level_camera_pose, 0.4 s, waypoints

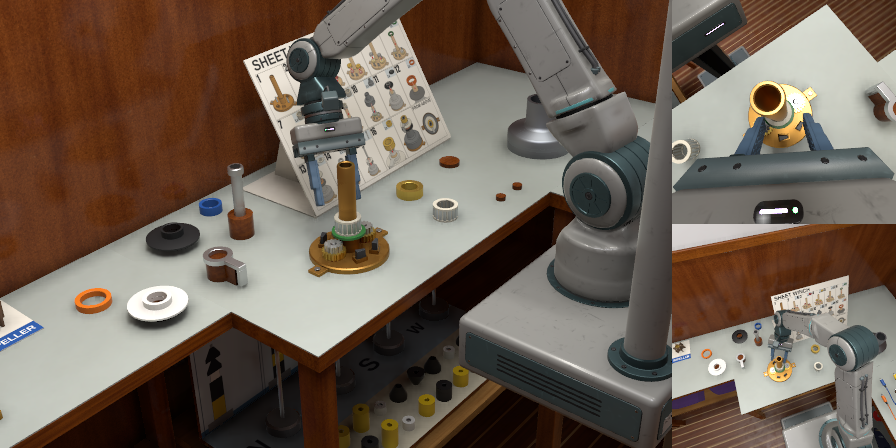R -27 708 1360, 14 87 -48, -95 -1 -30, 51. Base. Camera 806, -2 49 87, 100 4 0
R493677590514587452405499470051 B500500500

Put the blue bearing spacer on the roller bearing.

R467665597513596477417498445054
